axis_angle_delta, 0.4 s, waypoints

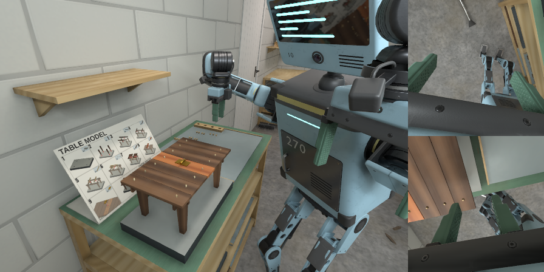R 328 -256 327, 1 0 -100, -78 -62 -1, 46. L 400 318 440, 0 0 -100, 0 -100 0, 110. Base. Camera 699 459 621, -36 -83 -43, -92 39 1

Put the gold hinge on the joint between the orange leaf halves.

right position: -1.4 -0.7 0.3; rotation: -0.15 0.98 0.14 0.6
left position: 0.1 0.0 0.0
base: 0.0 0.0 0.0
